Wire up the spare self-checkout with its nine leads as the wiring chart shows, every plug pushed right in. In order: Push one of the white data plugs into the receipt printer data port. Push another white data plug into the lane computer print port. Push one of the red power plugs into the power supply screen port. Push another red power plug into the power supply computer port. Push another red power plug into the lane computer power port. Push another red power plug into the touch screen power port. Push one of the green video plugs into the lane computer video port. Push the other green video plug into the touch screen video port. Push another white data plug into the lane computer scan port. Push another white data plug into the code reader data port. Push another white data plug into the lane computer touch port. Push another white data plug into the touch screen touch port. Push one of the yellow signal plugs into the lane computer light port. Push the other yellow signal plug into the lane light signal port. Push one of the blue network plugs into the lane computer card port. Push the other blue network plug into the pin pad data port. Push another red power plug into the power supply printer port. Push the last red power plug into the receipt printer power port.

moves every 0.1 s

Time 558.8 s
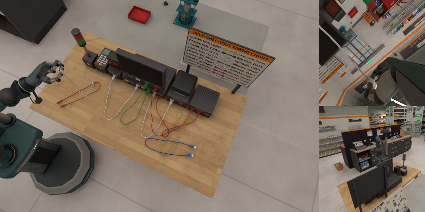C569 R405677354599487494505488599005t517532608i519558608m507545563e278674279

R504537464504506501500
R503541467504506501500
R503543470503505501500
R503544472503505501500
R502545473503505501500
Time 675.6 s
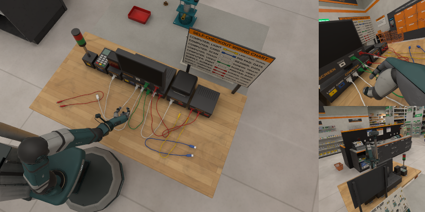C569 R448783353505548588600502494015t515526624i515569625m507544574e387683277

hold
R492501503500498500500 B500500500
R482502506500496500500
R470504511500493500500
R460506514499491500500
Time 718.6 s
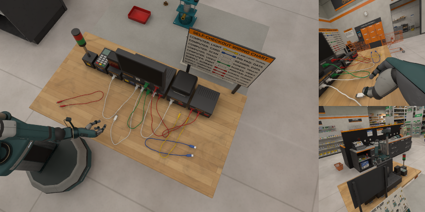C569 R419783328550551570581501442016t515525625i515569626m507543574e319685297

B563499497
B564499497
B560500499
B552500501
B541500500
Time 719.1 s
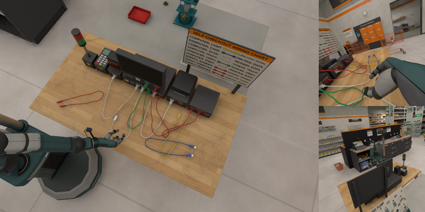C569 R447783314550551570581501441016t515525625i515569626m507543574e347685283

B529500499
B515500500
hold
hold
hold
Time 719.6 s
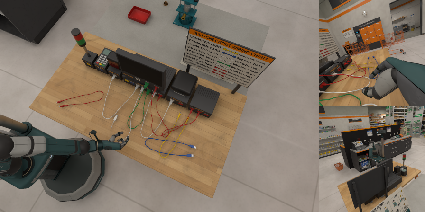C569 R452783311550551569581501441016t515525625i515569626m507543574e354685280

hold
hold
hold
R495503505500499500500
R489507510500497500500
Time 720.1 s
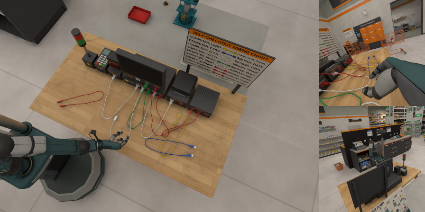C569 R450784313550551570581501442016t515525625i515569626m507543574e354685280

R481511518500496500500
R475515525501494499500
R470518530501492499500
R468519532500492499500
R469518530500492500500
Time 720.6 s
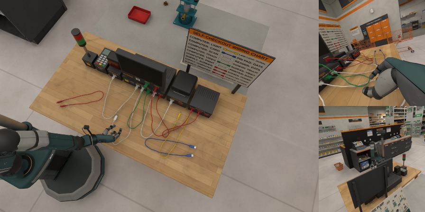C569 R436792326542551576588500452016t515525625i515569626m507543574e356687286

R472517528501492500500
R478513522501494500500
R485509516500496500500
R492504509500498500500
hold
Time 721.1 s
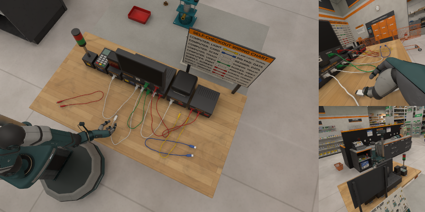C569 R428797334536550579591500459016t515525625i515569626m507543574e357690291

hold
R499500500500500500500
hold
R500500500
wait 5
R502503506500499500500
R503507513501498500500
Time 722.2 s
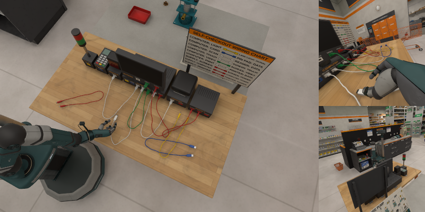C569 R428798336535550579591500460016t515525625i515569626m507543574e358690292

R504510518501497499500
R504512518501497499500
R502513513
R501513507501499500500
R500513502
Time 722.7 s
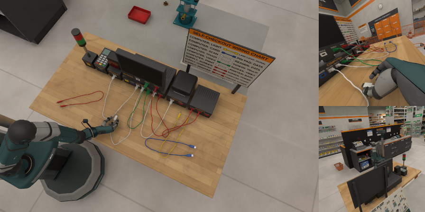C569 R430804342532548581593500463016t515525625i515569626m507543574e363696297

R500512501
R500507500
hold
hold
Rt498505500i499494500
R500503500
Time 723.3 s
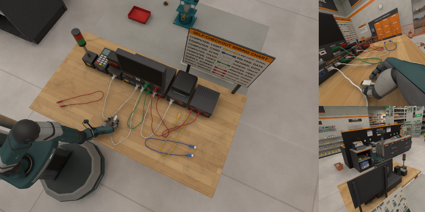C569 R430806343533548581593500463015t516526625i516568626m507543574e365699299

Rt499506500i500494500
Rt499506499i500492499
Rt499506499i500492499
Ri500492499
Rt499501500i500495500
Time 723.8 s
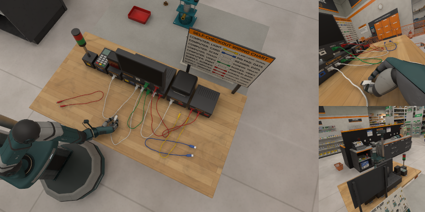C569 R430806343533548581593499463005t516533624i516561626m507543575e366699299

Rt499504499i500493498m500500499
Rt500510496i502488495m500500497
Rt500515495i502483493
Rt500515495i502485494m500500497
Rt500515495m500500497
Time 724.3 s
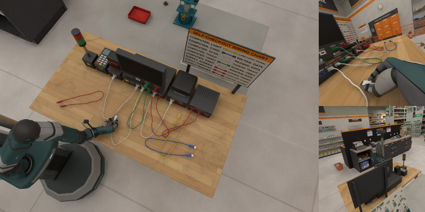C569 R430806343533548581593499463003t517533624i516559625m507544571e366699299

Rm500500497
Rm500500497
hold
Rm500500497
R499501499
R499493499
R502483500m500500497
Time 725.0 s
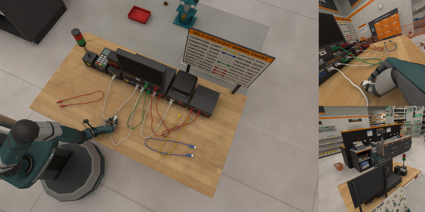C569 R430805343533548581593500463003t516533624i516559625m507544566e365698298

R516477501502502499500t500513496i502488496
R532477503504503498500t500508498i501492498
R546483505505504498500t500506498i501494498m500501498
R552487506506505498500m500501499
R553490505506505497500t500508498i501491497
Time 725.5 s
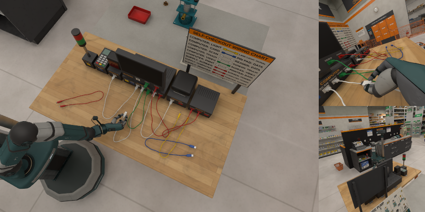C569 R450795345539541583590500457004t516533624i516559625m507545563e365697296

R550492503506504497500t501510497i502490497
R538494502505503497500t501512497i502489497
R526496501503502498500t501513496i502487496
R514498499t501515496i502486495
Rt500509498i501490497
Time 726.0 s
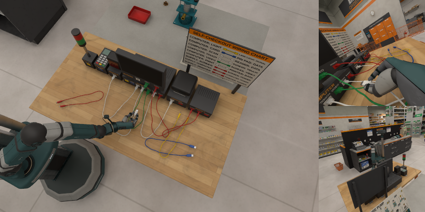C569 R465793347544535583588500453003t516534624i516559626m507545563e371704297

Rt500506499i501493498
hold
Rt501507498
hold
B497500499
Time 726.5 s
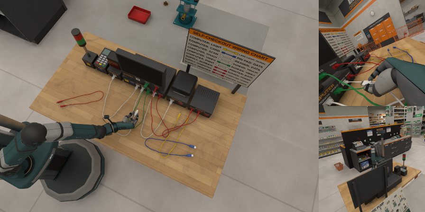C569 R465793347544535583588500453004t516533624i516559626m507545563e371704296

B487500499
R499499501 B473500500
B459500501
B448500501
B440500500
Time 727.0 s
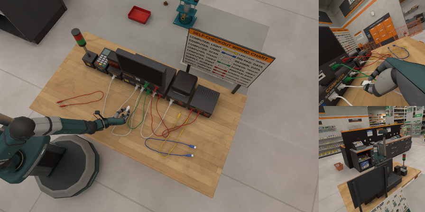C569 R448793355544535583588500453004t516533624i516559626m507545563e358704303

B436500500
B436500501
B441500501
B449500501
B460500500
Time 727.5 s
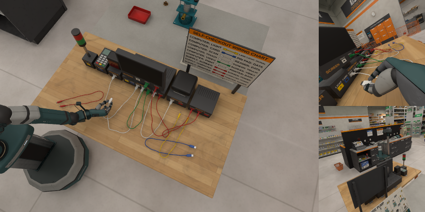C569 R421792368544535583589500453004t516533624i516560626m507545563e330704316

B474500500
B489500500
hold
hold
hold
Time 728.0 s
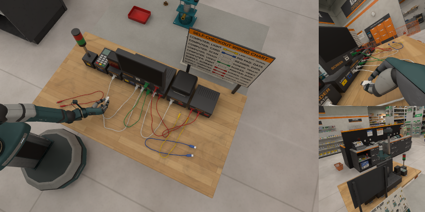C569 R417793370544535583589500453004t516533624i516560626m507545563e324704319

hold
hold
R507496501
R514491503499500501500
R525485505497500501500
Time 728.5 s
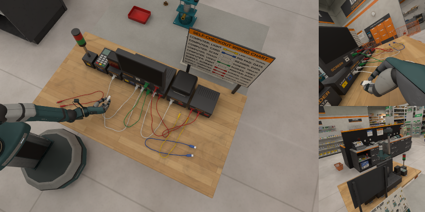C569 R421790371544536583588500453004t516533624i516560626m507545563e324704319

R533480506496500501500
R540477507496501502500t500508498
R542475507496501502500t501509497i502491497
R543474507496501502500t501511496i502489496
R544474507496500502500t501513496i502488496
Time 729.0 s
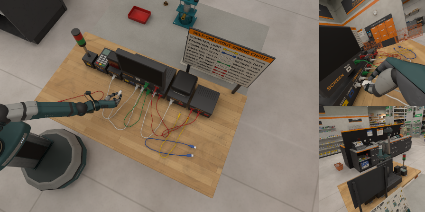C569 R441778375543543580588500453003t516533624i516559625m507545563e326706319

R544475508496500502500t501514495i502486495
R542477508497500502500t501515495i502485495
R535483509497500501500
R528491512498499501500
R521500516
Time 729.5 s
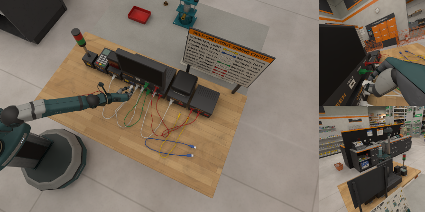C569 R459770381540548578589500454003t516534624i516559626m507545563e334718321

R516506519500498500500
R512508517
R508507513t501512496i502487495
R504504507500499499500t500508498i501492497
R501501503t500506498i501494498
